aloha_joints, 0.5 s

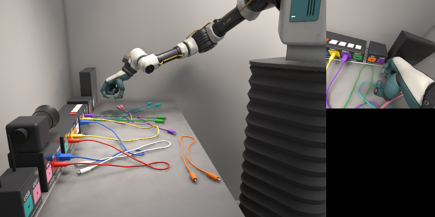R joints -12 62 81 38 -37 65, 407 -649 859, 23 15 -96, 61 -79 2, 12, tips 18 28 107, 18 66 108, 6 44 74, -10 40 66, -21 39 60. Torso joints 384. Base. Camera 912 413 1132, -58 -77 -26, -80 60 0
[-0.207, 1.085, 1.406, 0.659, -0.653, 1.130, 0.12, 0.018, 0.028, 0.107, 0.018, 0.066, 0.108, 0.006, 0.044, 0.074, -0.010, 0.040, 0.066, -0.021, 0.039, 0.060, 0.384, 0.000, 0.000, 0.000]

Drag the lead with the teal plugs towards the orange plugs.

[-0.036, 1.035, 1.213, 1.131, -0.645, 0.320, 0.13, 0.018, 0.028, 0.107, 0.017, 0.067, 0.108, 0.006, 0.044, 0.073, -0.010, 0.040, 0.066, -0.021, 0.039, 0.059, 0.384, 0.000, 0.000, 0.000]
